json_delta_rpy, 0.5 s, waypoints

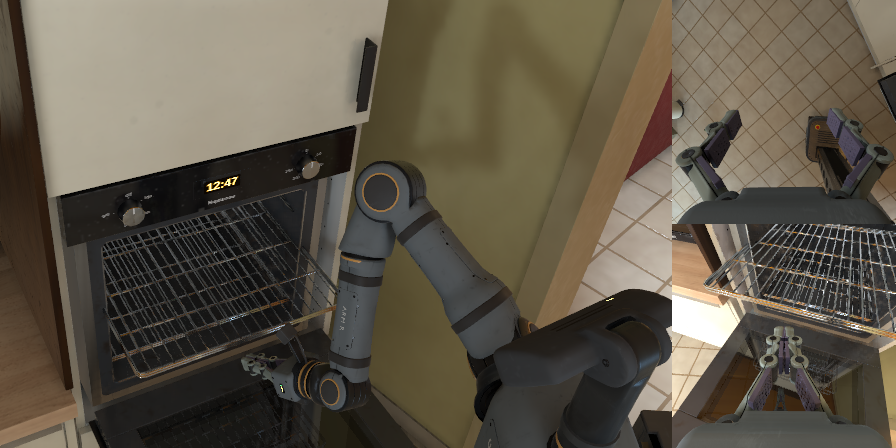R 441 -398 237, 65 -59 -48, -67 -74 0, 0. L 388 331 446, 41 15 -90, 8 -99 -13, 106. Camera 444 561 1357, -9 -77 -63, -99 2 12

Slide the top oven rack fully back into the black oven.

{"right": {"position": {"x": 27.5, "y": -32.1, "z": -9.2}, "rotation": {"roll": 0.0, "pitch": 0.1, "yaw": 0.5}, "grip": 0.01}, "left": {"position": {"x": 0.3, "y": 0.0, "z": 0.0}, "rotation": {"roll": 0.0, "pitch": -0.1, "yaw": 0.0}}}
